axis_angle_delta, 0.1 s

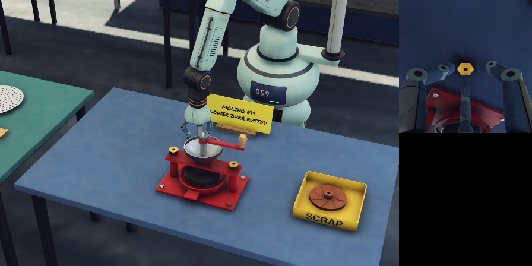R 440 -158 826, 0 0 -100, 0 100 0, 44, tips 0 -29 146, 26 15 146, -26 15 146. Base. Camera 2041 475 2047, -77 -30 -57, -36 93 0

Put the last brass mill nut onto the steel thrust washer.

position: 0.0 0.0 -1.9; rotation: -0.22 -0.96 -0.18 0.2; gripper: 4.4; thumb: 0.0 -0.1 0.0; index: 0.0 0.0 0.0; middle: 0.0 0.0 0.0
base: 0.0 0.0 0.0
